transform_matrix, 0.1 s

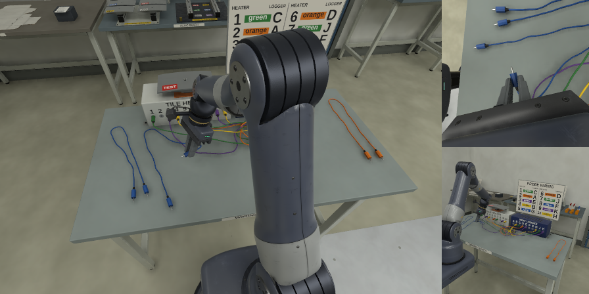R 470 187 91, -15 31 -94, 91 42 -1, 13. Base. Head -9 50. Camera 17 161 648, 63 -11 -77, -15 -99 1
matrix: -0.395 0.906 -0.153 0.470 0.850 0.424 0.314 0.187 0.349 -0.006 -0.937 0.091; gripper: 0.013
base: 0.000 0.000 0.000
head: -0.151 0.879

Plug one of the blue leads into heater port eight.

matrix: -0.152 0.987 -0.058 0.495 0.926 0.163 0.341 0.177 0.346 -0.002 -0.938 0.094; gripper: 0.000
